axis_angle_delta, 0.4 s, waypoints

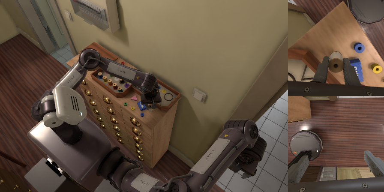R 349 -530 279, 0 0 -100, 0 -100 0, 110. L 499 -42 55, 0 0 -100, -68 74 0, 27. Base. Camera -11 -400 1087, 44 35 -83, 59 -80 -2

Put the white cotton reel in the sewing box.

right position: 0.0 0.2 0.1
left position: 3.0 13.7 4.0; rotation: -0.01 0.00 1.00 20.2; gripper: 2.3
base: 0.0 0.0 0.0
